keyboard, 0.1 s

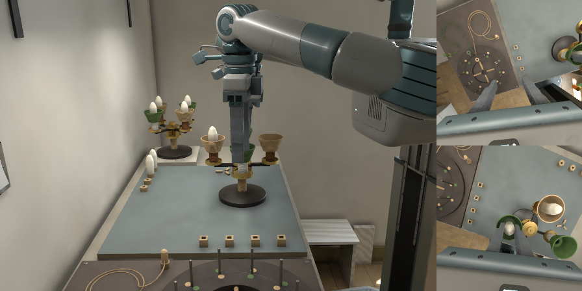R 57 338 1029, -8 100 -2, -17 0 99, 27. L 40 270 773, 0 100 0, 21 0 98, 70. Base. Camera 564, -1 31 95, 100 3 0

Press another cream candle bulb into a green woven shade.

R> f5 x27 L> d1
